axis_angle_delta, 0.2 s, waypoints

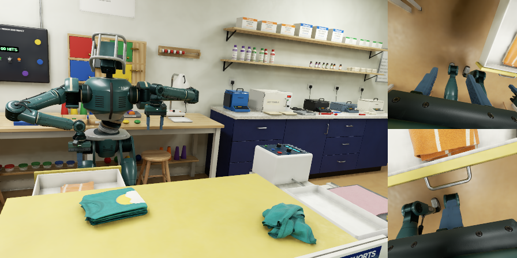R 270 -178 773, 8 0 -100, -1 -100 0, 0. L 392 200 1000, 0 0 -100, -2 -100 0, 61. Base. Camera 1830 -206 1368, -89 39 -23, 39 92 8

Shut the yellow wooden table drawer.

right position: -0.1 0.1 -3.7; rotation: -0.04 0.94 0.34 1.6; gripper: 0.0
left position: 0.4 0.7 0.4; rotation: 0.10 -0.99 -0.06 0.3
base: 0.0 0.0 0.0
